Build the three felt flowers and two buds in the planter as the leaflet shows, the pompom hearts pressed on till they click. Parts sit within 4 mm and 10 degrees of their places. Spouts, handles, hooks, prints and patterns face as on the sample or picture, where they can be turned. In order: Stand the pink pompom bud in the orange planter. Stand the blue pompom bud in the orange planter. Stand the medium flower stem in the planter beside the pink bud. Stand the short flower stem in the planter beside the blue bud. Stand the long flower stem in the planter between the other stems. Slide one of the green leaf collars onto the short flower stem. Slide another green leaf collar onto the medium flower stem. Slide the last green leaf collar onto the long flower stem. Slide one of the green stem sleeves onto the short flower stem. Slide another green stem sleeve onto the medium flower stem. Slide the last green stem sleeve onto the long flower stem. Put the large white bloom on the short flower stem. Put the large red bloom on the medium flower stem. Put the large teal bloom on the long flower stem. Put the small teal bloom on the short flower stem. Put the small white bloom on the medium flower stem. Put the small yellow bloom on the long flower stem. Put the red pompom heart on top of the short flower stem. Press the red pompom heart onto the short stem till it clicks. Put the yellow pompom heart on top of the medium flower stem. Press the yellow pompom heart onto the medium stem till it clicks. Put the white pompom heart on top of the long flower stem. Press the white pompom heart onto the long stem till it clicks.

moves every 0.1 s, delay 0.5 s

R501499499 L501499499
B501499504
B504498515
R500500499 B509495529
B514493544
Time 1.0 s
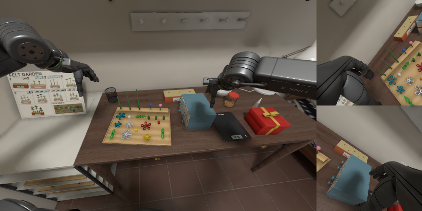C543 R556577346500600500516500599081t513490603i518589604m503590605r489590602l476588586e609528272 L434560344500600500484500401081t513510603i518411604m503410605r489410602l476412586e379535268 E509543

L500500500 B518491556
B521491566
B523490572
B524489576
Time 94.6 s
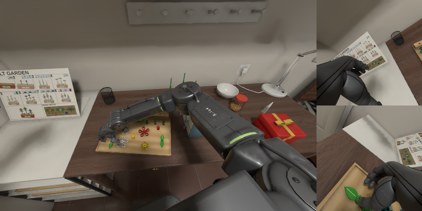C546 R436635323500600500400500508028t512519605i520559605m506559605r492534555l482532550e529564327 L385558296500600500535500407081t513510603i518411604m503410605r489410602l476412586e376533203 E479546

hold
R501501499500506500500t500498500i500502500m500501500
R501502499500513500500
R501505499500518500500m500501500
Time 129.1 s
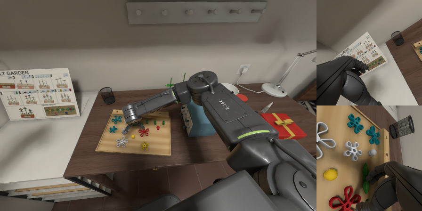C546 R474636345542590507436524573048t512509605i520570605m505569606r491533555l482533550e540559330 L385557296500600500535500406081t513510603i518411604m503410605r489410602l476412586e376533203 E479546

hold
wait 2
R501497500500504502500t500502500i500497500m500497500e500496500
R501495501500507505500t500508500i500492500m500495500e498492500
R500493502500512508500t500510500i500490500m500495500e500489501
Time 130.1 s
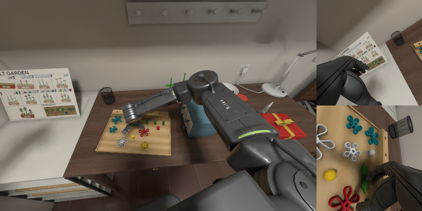C546 R474634345541591505438523575043t512511605i520567606m505567606r491533555l482533550e540557330 L385557296500600500535500407081t513510603i518411604m503410605r489410602l476412586e376532203 E479546

R496495505502521513500t500503499i500498499m500498499r500501500l501500500e500495500
R496496506503521513500t500497501i500502501m500500501r500500501l500500501e498495500
R496496506504521512500l500500501e495495499
R496497505504520512500t500496501e493495500
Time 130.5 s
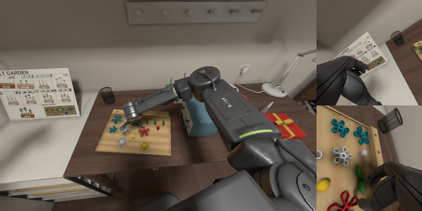C546 R473632346531595499451517586029t512518605i520559605m505560605r491533555l482533550e541555330 L385557296500600500535500406081t513510603i518411604m503410605r489410602l476412586e376533203 E479546

R497497504504519511500e492498499
R498499503504517510500e494501500
R498498503504515508500e493499499
R499501502503511506500e492498499
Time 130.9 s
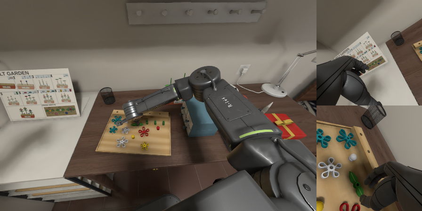C546 R470632348516599496471509595025t513521604i520558605m505559605r491534556l482533550e540554330 L385558296500600500535500407081t513510603i518411604m503410605r489410602l476412586e376533203 E479546

R499500501502508504500
R501502500e494496500
R501501499501502502500
hold
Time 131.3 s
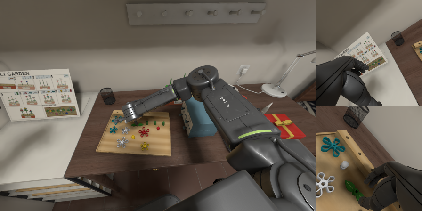C546 R469632350503600499491501600027t512520605i520559606m505559605r491534556l482533550e538555330 L385559296500600500535500406081t513510603i518411604m503410605r489410602l476412586e376534203 E479546

hold
R501499500500500500500
hold
R501499500
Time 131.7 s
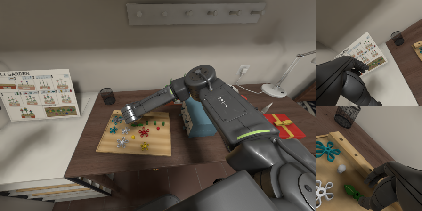C546 R467636349500600500497500600027t512520605i520559606m505559605r491534556l482533550e535557329 L384562295500600500535500406081t513510603i518411604m503410605r489410602l476412586e374537202 E479546

hold
R501503499500501500500
R501511498500502500500
R501518498e491511498
R501520498
R500518498
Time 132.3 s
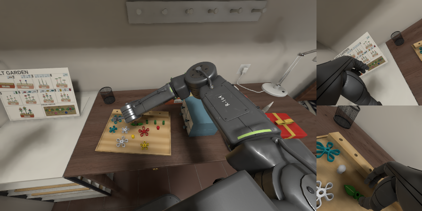C546 R468631350500600500497500600027t512520605i520559606m505559605r491534556l482533550e537551329 L385557296500600500535500406081t513510603i518411604m503410605r489410602l476412586e376532203 E479546

R501515499
R501510499
hold
hold
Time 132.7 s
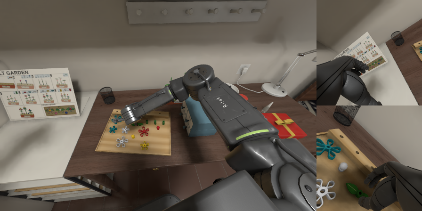C546 R468635350500600500498500600027t512520605i520559606m505559605r491534556l482533550e535554329 L385557296500600500536500407081t513510603i518411604m503410605r489410602l476412586e376532203 E479546

hold
hold
Rt500506500i500494500m500495500
R501499500
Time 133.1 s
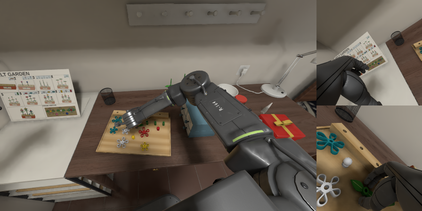C546 R467645349500600500499500600027t512520605i520559606m505559605r491534556l482533550e533562328 L384562295500600500535500406081t513510603i518411604m503410605r489410602l476412586e374537202 E479546

Rt500506500i500494500m500495500
Rt500505500i500494500m500495500
Rt500505500i500494500m500495500
Rt500505500i500493500m500494500
Rt500503499i500497499m500498499
Rr500500498l501500499
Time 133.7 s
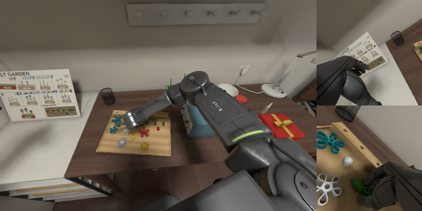C546 R467645349500600500499500600016t513525605i520553606m505554605r491534556l482533550e533562328 L384562295500600500535500406081t513510603i518411604m503410605r489410602l476412586e374537202 E479546

Rl501501498
Ri499500499
Rt501504499r500501498
hold
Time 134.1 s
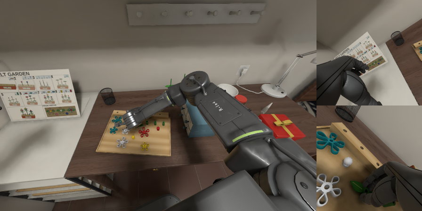C546 R467645349500600500499500600011t512526605i520549606m505551606r491534556l482533550e533562328 L384562295500600500535500406081t513510603i518411604m503410605r489410602l476412586e374537202 E479546

hold
R501491499
R502482500
R505467502501500500500
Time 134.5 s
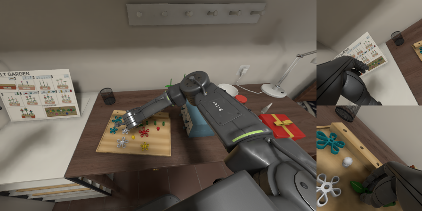C546 R467645349500600500499500600011t512527605i520549605m505551605r491534554l482533548e533562328 L384562295500600500535500406081t513510603i518411604m503410605r489410602l476412586e374537202 E479546

R510455506502500500500e515471503 Le501499501
R519447513504500500500e525464503
R529445521504499500500e536463502
R539448529505499500500e544467500
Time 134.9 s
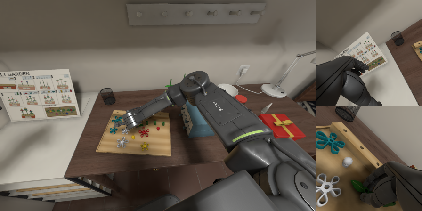C546 R467644349500600500499500600011t513527605i520550605m505551605r491534553l482534548e533561328 L384562295500600500535500406081t513510603i518411604m503410605r489410602l476412586e374537202 E479546

R546454535505499500500e550471497
R551461538506499500500e552477494
R553464540506499500500e552481491
R554466541506499500500e550486489
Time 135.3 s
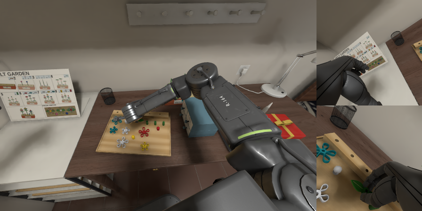C546 R470630352500600503498497600011t513527604i520550605m505551605r491534553l482534548e541550329 L384562295500600500535500406081t513510603i518411604m503410605r489410602l476412586e375536202 E479546

R555467541505499500500e550488486
R555468541505499500500e546491485
R555469541505500500500e542493484
R555469542505500500500e538495484
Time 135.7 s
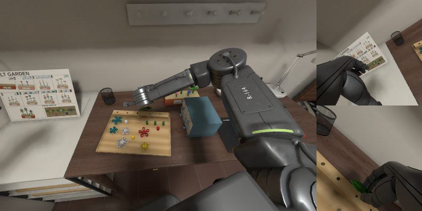C546 R487614365500600510497490599011t513527604i520550605m505551605r491534553l482534548e557542328 L384562295500600500535500406081t513510603i518411604m503410605r489410602l476412586e374536202 E479546

R555470542505500500500e534497484
R555470542506499500500e531498484
R555471541506499500500e528505486
R555471541506499500500e526509487
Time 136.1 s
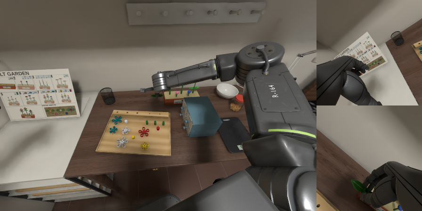C546 R505600379499599515496485599011t513527604i520550605m505551605r491534553l482534548e574535324 L385558296500600500535500406081t513510603i518411604m503410605r489410602l476412586e376533202 E479546

R554473540506499501500e521509489
R549479536506499500500
R542485531505500500500
R530493522
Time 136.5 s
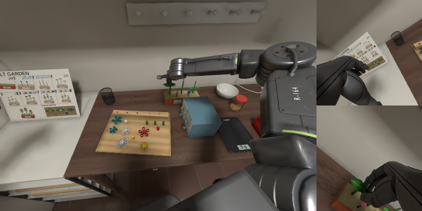C546 R520591392499598520495480598011t513527604i520550605m505551605r491534553l482534548e585534318 L385558296500600500535500406081t513510603i518411604m503410605r489410602l476412586e376533202 E479546

R519500514502500500500
R510503506
R504502502
hold
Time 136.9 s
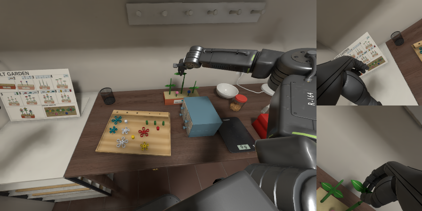C546 R538583406498597526494474596011t513527604i520550605m505551605r491534553l482534548e590536315 L385558296500600500535500406081t513510603i518411604m503410605r489410602l476412586e375533202 E479546

hold
hold
hold
hold
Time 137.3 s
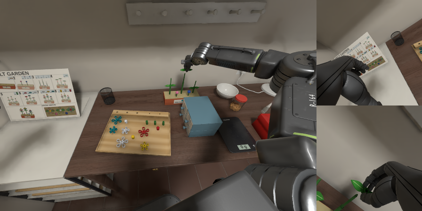C546 R543583409498596527494473596011t513527604i520550605m505551605r491534553l482534548e591537315 L385558296500600500535500406081t513510603i518411604m503410605r489410602l476412586e375533202 E479546

R499499498t499503499l500500499
hold
hold
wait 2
R498504499
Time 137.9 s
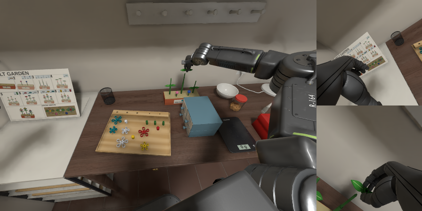C546 R543583410498596527494472596011t513528604i520550605m505551605r491534553l482534548e591537315 L385558296500600500535500406081t513510603i518411604m503410605r489410602l476412586e375533202 E479546

R496508499
R496510499
R497509499
R499507499
R500505498
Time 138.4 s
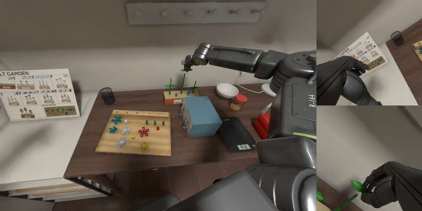C546 R543583409498596528494472596010t512528604i520550605m505551605r491534552l482534547e591537315 L385558296500600500535500406081t513510603i518411604m503410605r489410602l476412586e375533202 E479546

R500503498
R500503498t501502499
R500502498
R501502497
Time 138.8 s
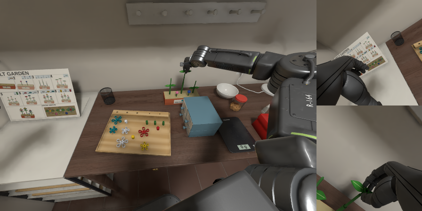C546 R542586409499596527494472596010t512528604i520550605m505551605r491534552l482534547e590539316 L385558296500600500535500406081t513510603i518411604m503410605r489410602l476412586e375533202 E479546

hold
R501501498
R500501500
R500501502
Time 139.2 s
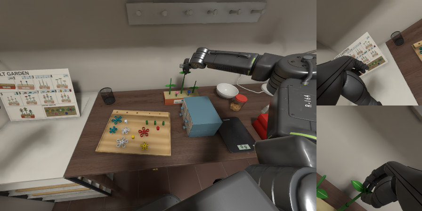C546 R541588409498596528494472596010t512528604i520550605m505551605r491534552l482534547e590539316 L385558296500600500535500406081t513510603i518411604m503410605r489410602l476412586e375533202 E479546

R500500503497500500500
R500500503493500500500
R501500503487500499500e483491509
R500501503483500498500
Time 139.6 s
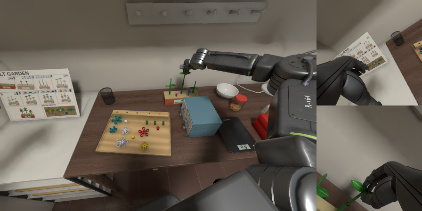C546 R542588409498596528494472596010t512528604i520550605m505551605r491534552l482534547e591539316 L385558296500600500535500406081t513510603i518411604m503410605r489410602l476412586e375533202 E479546

R499500502486500499500
R499500500491500499500
hold
hold
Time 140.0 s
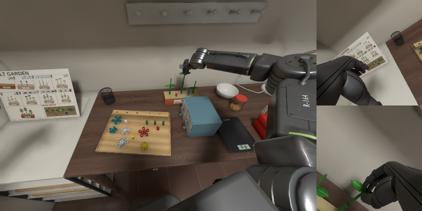C546 R541589410498597523494477597010t512528604i520550605m505551605r491534552l482534547e588538317 L385558296500600500535500407081t513510603i518411604m503410605r489410602l476412586e375533202 E479546

hold
hold
R501500500498500500500
R501501500496500500500
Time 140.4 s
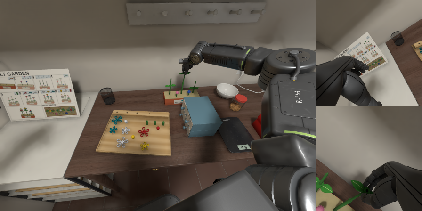C546 R541589410500600509493491599010t512528604i520550605m505551605r491534552l482534547e584537320 L385558296500600500535500407081t513510603i518411604m503410605r489410602l476412586e376533202 E479546

R501502500494500500500
R500504499493500500500
R500509499
R500514499497500500500
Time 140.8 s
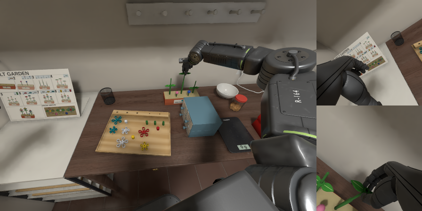C546 R541589410500600508493492599010t512528604i520550605m505551605r491534552l482534547e583537320 L385558296500600500535500406081t513510603i518411604m503410605r489410602l476412586e375533202 E479546

R501519499
R501521499
R501522499
R500521499
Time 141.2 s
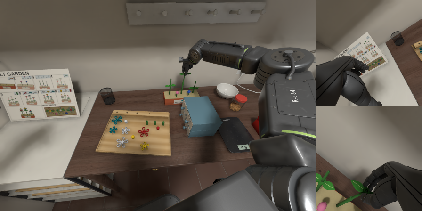C546 R541590410500600502493498600010t512528604i520550605m505551605r491534552l482534547e581538321 L385558296500600500535500407081t513510603i518411604m503410605r489410602l476412586e375533202 E479546

R500518499
R500513499e496503502
R500508499
hold
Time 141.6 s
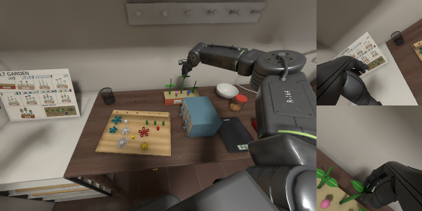C546 R542596410500600500493500600010t512528604i520550605m505551605r491534552l482534547e580540322 L385558296500600500535500406081t513510603i518411604m503410605r489410602l476412586e376533202 E479546

hold
hold
R501499498
hold
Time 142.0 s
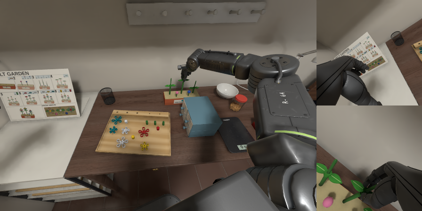C546 R542603410500600500493500600010t512528604i520550605m505551605r491534552l482534547e580542322 L385558296500600500535500406081t513510603i518411604m503410605r489410602l476412586e376533202 E479546

hold
hold
Rt500501500i500499500
Rt500501500i500499500m500499500
Rt500499500i500501500m500501500
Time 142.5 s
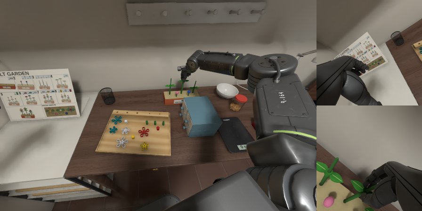C546 R541603410500600500493500600010t512528604i520550605m505551605r491534552l482534547e580542322 L385558296500600500535500406081t513510603i518411604m503410605r489410602l476412586e376533202 E479546

Rt500498500i500502500m500502500
Rt500497500i500503500m500503500
Rt500497500i500504500m500504500
Rt500495500i500507500m500506500r500500501l500500501
